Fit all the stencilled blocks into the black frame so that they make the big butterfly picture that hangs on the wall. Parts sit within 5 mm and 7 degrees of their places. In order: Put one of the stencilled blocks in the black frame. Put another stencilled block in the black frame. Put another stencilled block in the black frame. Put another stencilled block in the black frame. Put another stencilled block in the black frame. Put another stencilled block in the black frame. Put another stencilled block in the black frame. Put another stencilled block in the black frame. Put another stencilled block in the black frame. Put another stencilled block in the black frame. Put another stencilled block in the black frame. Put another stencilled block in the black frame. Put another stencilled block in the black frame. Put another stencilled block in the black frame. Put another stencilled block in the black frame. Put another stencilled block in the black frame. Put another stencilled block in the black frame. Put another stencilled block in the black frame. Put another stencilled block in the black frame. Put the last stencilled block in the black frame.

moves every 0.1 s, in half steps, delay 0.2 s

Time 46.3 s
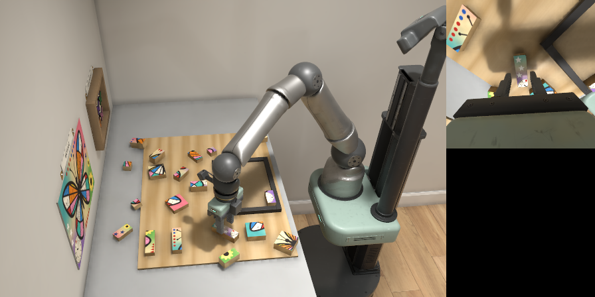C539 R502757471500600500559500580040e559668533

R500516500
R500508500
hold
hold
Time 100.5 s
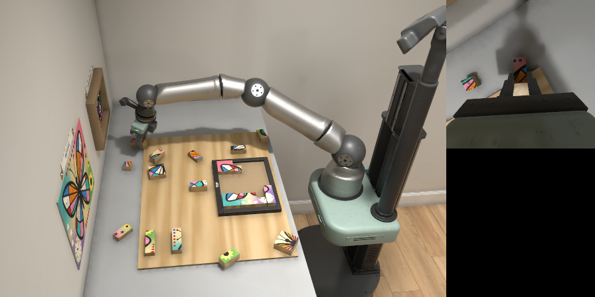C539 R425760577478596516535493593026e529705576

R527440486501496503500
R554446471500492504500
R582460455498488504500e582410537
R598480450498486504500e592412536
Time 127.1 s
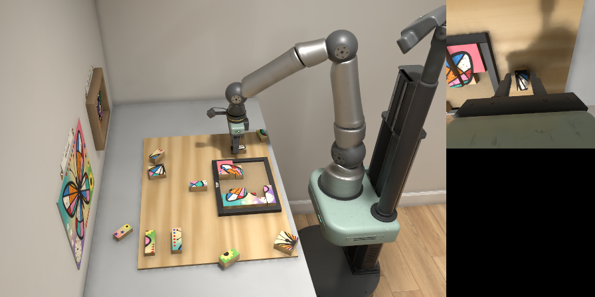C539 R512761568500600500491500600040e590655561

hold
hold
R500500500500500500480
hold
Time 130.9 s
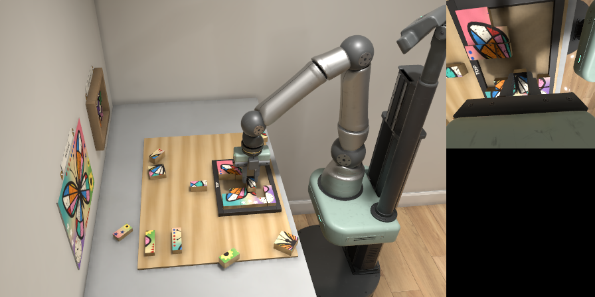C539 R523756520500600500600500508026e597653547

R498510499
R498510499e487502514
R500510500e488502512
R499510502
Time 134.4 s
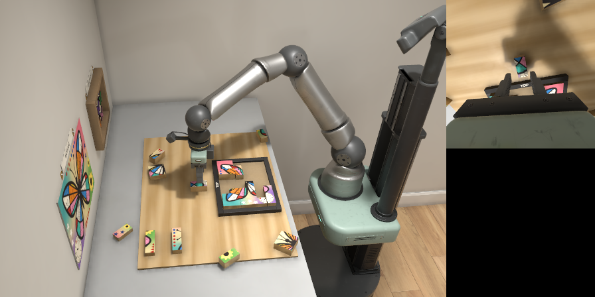C539 R480752520500600500496500600040e552675569

R498504499e498502499
hold
R502500501
hold
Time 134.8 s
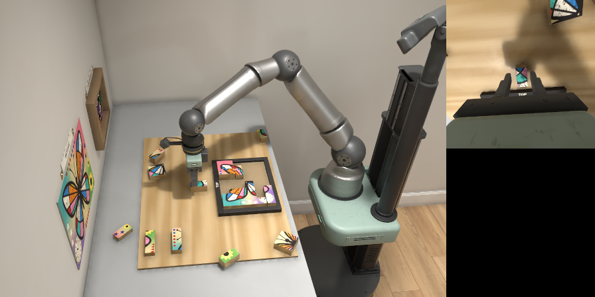C539 R477755519499600500491500600040e550676569

hold
R500500500
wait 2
R500508500
R499518502500498500500
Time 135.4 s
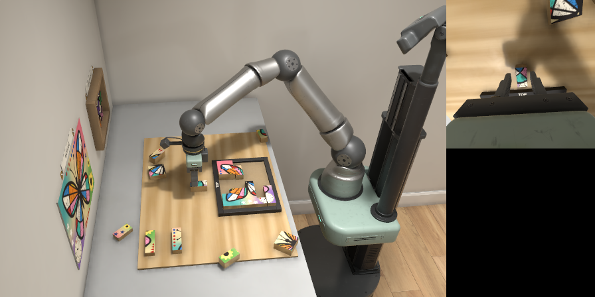C539 R477754520499600500491500600040e550676569

R499522502
R500520500
R500514500
R499508502
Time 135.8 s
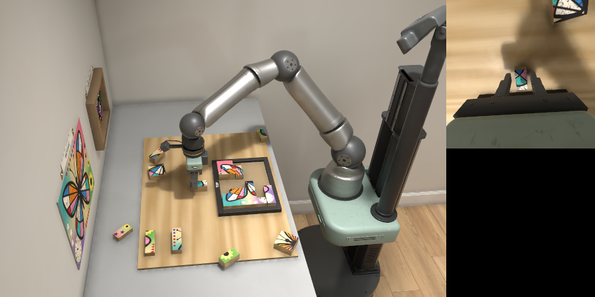C539 R477759520499600500490500600040e549677570

hold
R500502500
R500500500500500500480
hold
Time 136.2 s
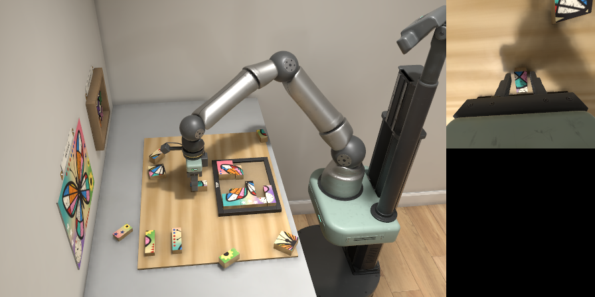C539 R477760520499600500490500600040e549677570

hold
hold
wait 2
R500480500
R503458499500502500500
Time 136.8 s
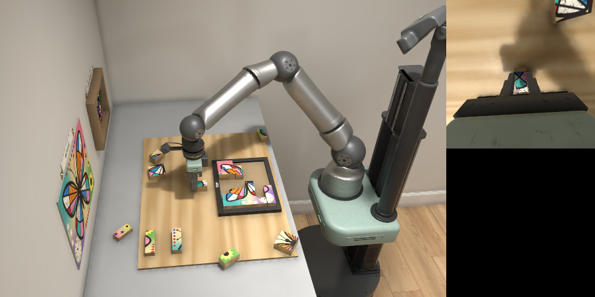C539 R477760520499600500490500600026e549677570

R520444496500518500500
R540444495500536500500
R563456493500552500500
R578472491498562499500e574448480
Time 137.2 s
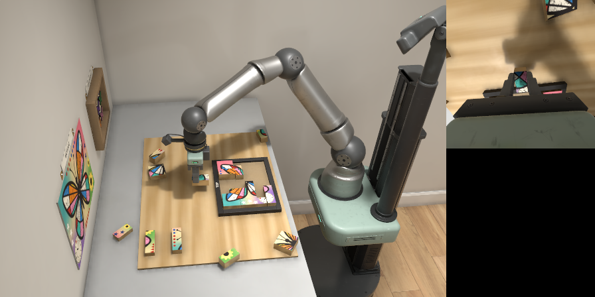C539 R481749519499600500504500600026e556671567

R578486491498568499500e574454476
R571496492501568498500e571462468
R567500490501568498500e568468464
R566500492500570500500e571470463
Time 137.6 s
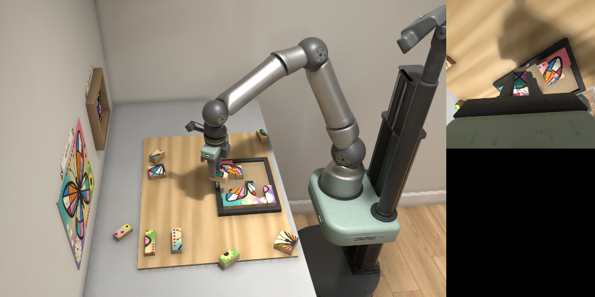C539 R498745517499600501552500586026e573660561

R566500492500568500500
R571500492500568500500
R580504490500568500500
R587510491500566500500
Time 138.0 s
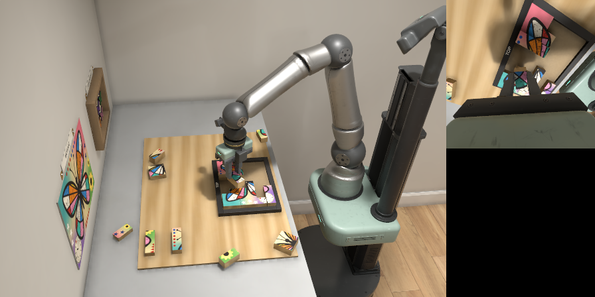C539 R513745515499600501588500548026e589654552

R576518490500550500500
R556522494498534499500
R530520497498518499500
R512514499
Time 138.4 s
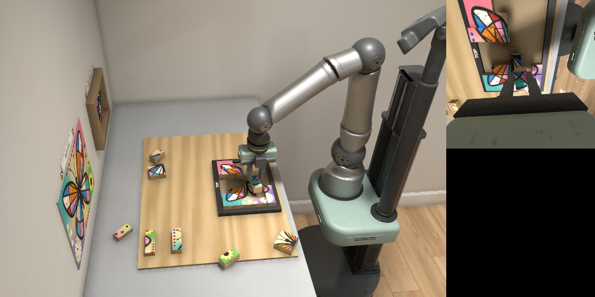C539 R529749513499600501599501510026e607652541

hold
R500502500
hold
hold
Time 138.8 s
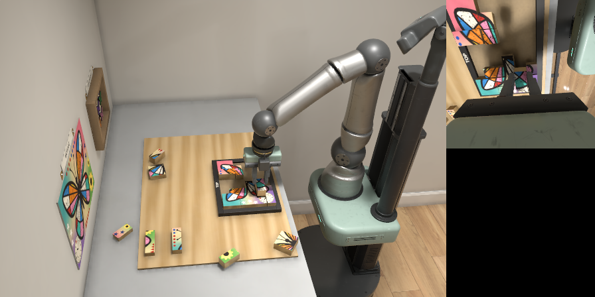C539 R531751513499600501600501508026e608652540

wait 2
R502504501500498500500
R502508501
R500510500500498500500
R500510500
R500510500
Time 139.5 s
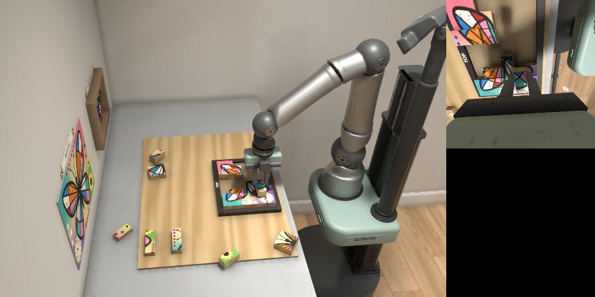C539 R531752513499600501600501509026e607652541

R500512500
R500512500
R500510500
R500510500
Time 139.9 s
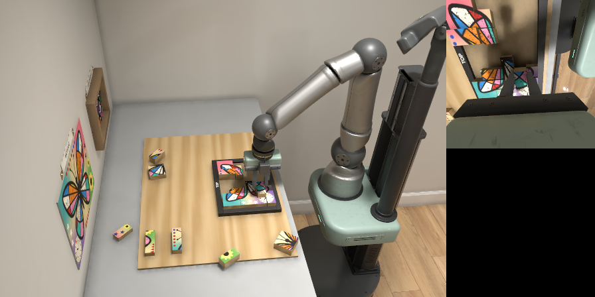C539 R531755513499600501600501510026e605652542

R500512500
R501510498
R500506500
R498504499
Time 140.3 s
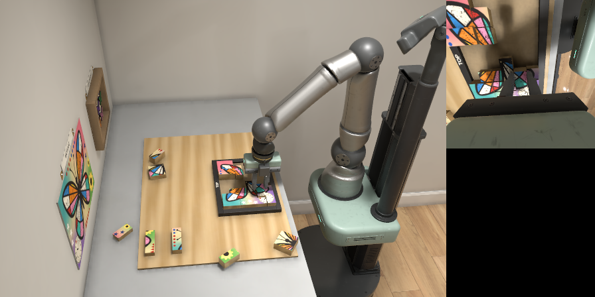C539 R531757513499600501600500510026e603652543

hold
hold
hold
R500500500500500500510
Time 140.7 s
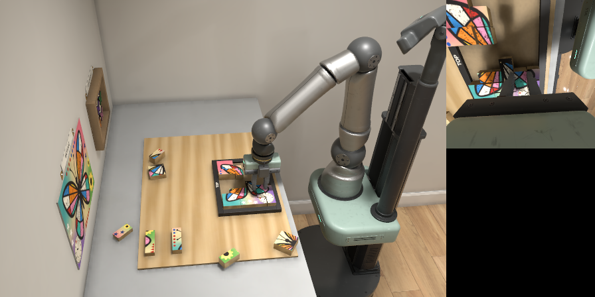C539 R531758513499600501600501509026e602652544

R500500500500500500508
hold
hold
hold
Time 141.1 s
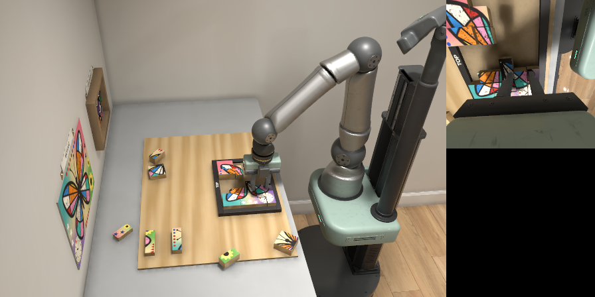C539 R531758513499600501600501510034e602652544

hold
R500492500
R497482501500500500534
R482468509500496500500
R459458520500490500500
R432466536500484500500
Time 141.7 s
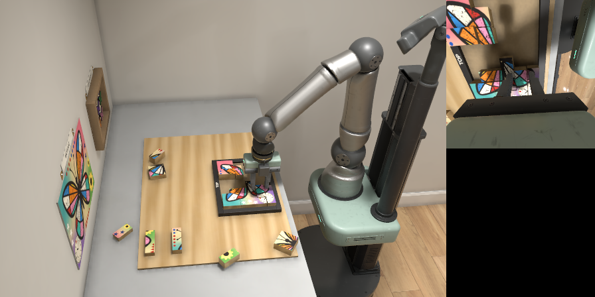C539 R530755514499600501599501510052e604652543

R410480548500480500500
R399492553500476500500e403518573
R397498552500472500500e400526574
R397500552500470500500e407534564
